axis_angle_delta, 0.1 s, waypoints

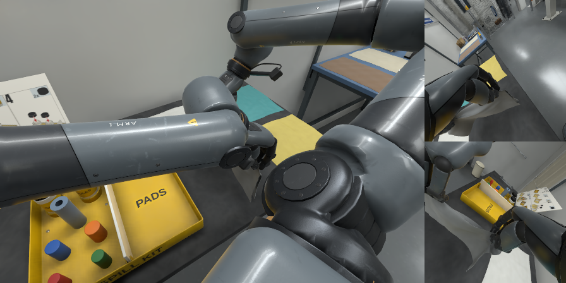R 384 -415 156, 2 -1 -100, 30 95 0, 0, tips 20 46 120, 25 61 123, 6 47 124, -13 49 121. L 226 -343 155, 0 0 -100, 29 96 0, 0, tips 18 -54 120, 25 -67 124, 6 -54 124, -14 -58 121. Base. Head -49 45. Camera 104 -62 524, 47 -53 -70, -75 -66 0

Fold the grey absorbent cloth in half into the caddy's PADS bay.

right position: 0.8 0.8 0.0; rotation: 0.42 0.90 -0.14 0.2; thumb: 0.2 2.2 -1.3; index: -0.1 -1.3 -0.6; middle: 0.0 -1.1 -0.6; ring: 0.0 0.0 0.0
left position: 0.8 0.6 0.0; rotation: 0.98 -0.09 -0.20 0.3; gripper: 0.0; thumb: 0.2 -1.5 -0.8; index: -0.1 1.1 -0.3; middle: 0.0 0.5 -0.2; ring: 0.0 0.0 0.0
base: 0.0 0.0 0.0
head: 1.0 0.0
